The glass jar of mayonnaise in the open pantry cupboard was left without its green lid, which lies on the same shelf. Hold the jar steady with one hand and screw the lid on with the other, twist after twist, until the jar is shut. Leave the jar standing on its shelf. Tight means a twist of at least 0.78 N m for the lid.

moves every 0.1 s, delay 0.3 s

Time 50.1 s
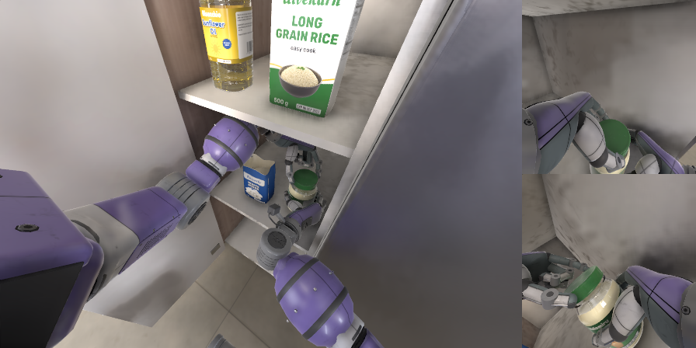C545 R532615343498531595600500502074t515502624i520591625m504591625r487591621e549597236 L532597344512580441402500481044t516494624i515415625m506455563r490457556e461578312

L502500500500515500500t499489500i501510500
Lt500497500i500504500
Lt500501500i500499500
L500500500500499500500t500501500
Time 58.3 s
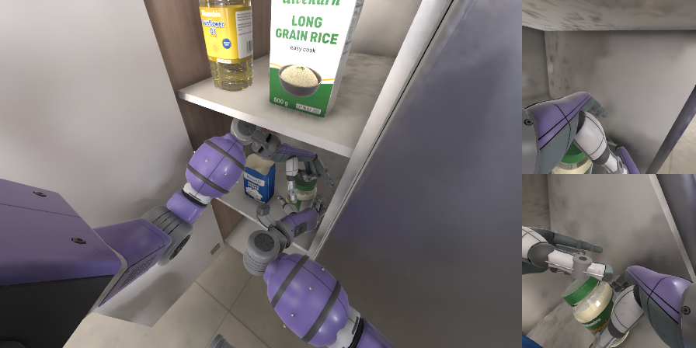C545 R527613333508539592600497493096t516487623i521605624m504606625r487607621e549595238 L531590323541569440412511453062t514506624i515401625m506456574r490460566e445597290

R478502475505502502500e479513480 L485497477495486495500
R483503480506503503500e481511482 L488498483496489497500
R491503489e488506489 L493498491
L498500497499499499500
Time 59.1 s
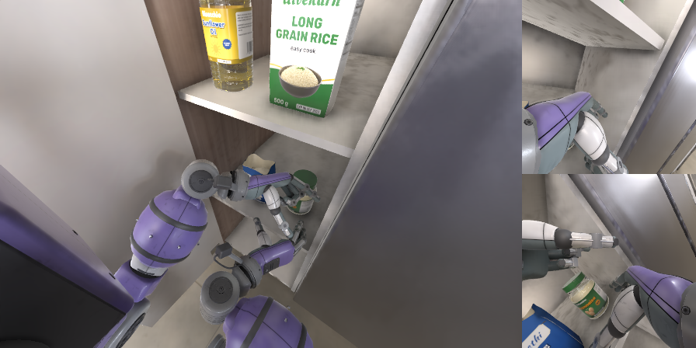C545 R512614316510532594599500490096t516487623i521605624m504606625r487607621e539602228 L523588307567556451434513426062t514506624i515401625m506456574r490460566e434604264

R500500500
hold
hold
hold
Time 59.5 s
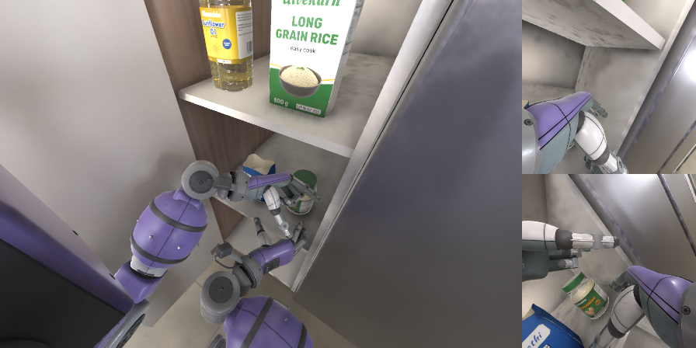C545 R512614316510532594599500490096t516487623i521605624m504606625r487607621e539602228 L523588307567556451434513426062t514506624i515401625m506456574r490460566e434604264

hold
hold
hold
hold
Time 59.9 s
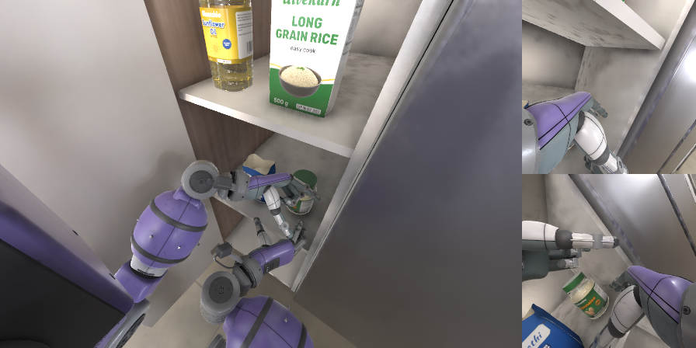C545 R512614316510532594599500490096t516487623i521605624m504606625r487607621e539602228 L523588307566556451434513426062t514506624i515401625m506456574r490460566e434604264

hold
hold
hold
hold
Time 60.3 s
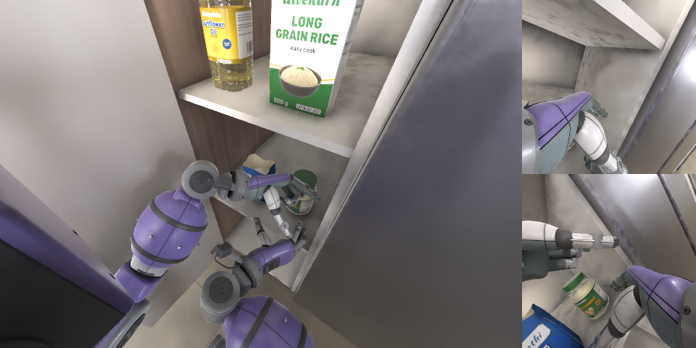C545 R512614316510532594599500490096t516487623i521605624m504606625r487607621e539602228 L523588307566556451434513426062t514506624i515401625m506456574r490460566e434604264

done
